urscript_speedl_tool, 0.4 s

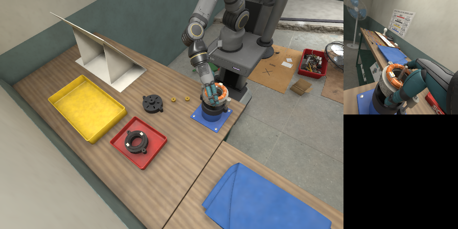R 108 487 388, 35 91 -23, -7 -22 -97, 81, tips 12 -6 104, 17 92 103, 3 88 106. Base. Camera 1420, -8 84 53, 100 10 0

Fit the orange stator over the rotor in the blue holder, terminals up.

speedl(in_tool([-0.009, -0.006, 0.023, 0.00, 0.00, 0.00]), a=5)
rq_move(40)
set_thumb([0.000, 0.000, 0.000])
set_index([0.000, 0.000, 0.000])
set_middle([0.000, 0.000, 0.000])
set_base([0.000, 0.000, 0.000])
